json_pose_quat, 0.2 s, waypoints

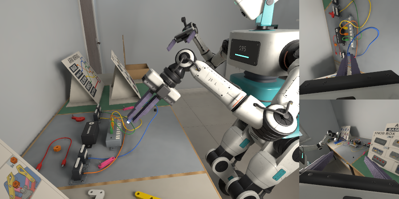R 334 -352 302, 55 76 -33, 67 -65 -36, 128. L 659 196 126, 70 -4 -71, -71 0 -70, 12. Base. Camera 684 789 419, -13 -92 -36, -99 16 -4
{"right": {"position": [0.334, -0.352, 0.302], "rotation": [0.358, -0.787, -0.219, -0.452], "gripper": 0.128}, "left": {"position": [0.659, 0.196, 0.126], "rotation": [0.254, -0.648, 0.661, -0.281], "gripper": 0.012}, "base": [0.000, 0.000, 0.000]}

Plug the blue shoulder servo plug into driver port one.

{"right": {"position": [0.334, -0.351, 0.302]}, "left": {"position": [0.680, 0.183, 0.125], "rotation": [0.136, -0.844, 0.417, -0.309], "gripper": 0.000}}
